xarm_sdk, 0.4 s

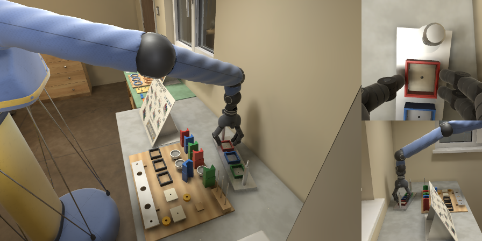R 947 -315 798, 1 3 -100, 97 -23 0, 55, tips 0 -39 177, 15 38 178, -15 38 178. Base. Camera 462 -1011 1471, 27 79 -54, 94 -34 -4
arm.set_servo_cartesian([947.2, -314.9, 797.7, 179.9, -1.9, 76.8])
arm.set_gripper_position(304)
arm.move_thumb(0.0, -39.1, 176.8)
arm.move_index(15.2, 38.0, 178.1)
arm.move_middle(-15.2, 37.9, 178.1)
base.move(0.0, 0.0, 0.0)

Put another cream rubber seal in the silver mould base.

arm.set_servo_cartesian([925.2, -331.1, 834.3, 179.9, -1.5, 82.8])
arm.set_gripper_position(360)
arm.move_thumb(0.0, -44.1, 176.8)
arm.move_index(15.2, 43.0, 178.1)
arm.move_middle(-15.2, 42.9, 178.1)
